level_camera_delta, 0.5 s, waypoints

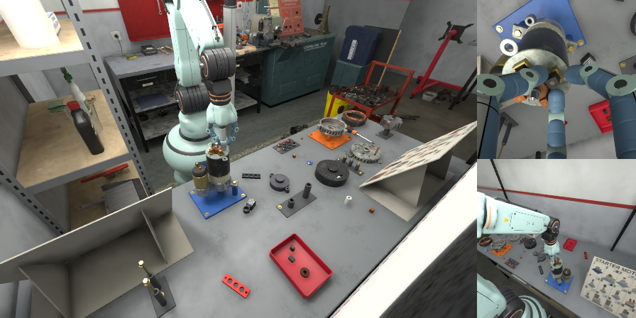R -54 418 576, 0 100 -1, 91 -1 -42, 20, tips 0 -18 147, 16 9 146, -15 9 146. Base. Camera 658, -1 65 76, 100 1 0

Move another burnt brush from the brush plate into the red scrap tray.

R500500500500500500485t500506500i492495500m505497500 B500500500
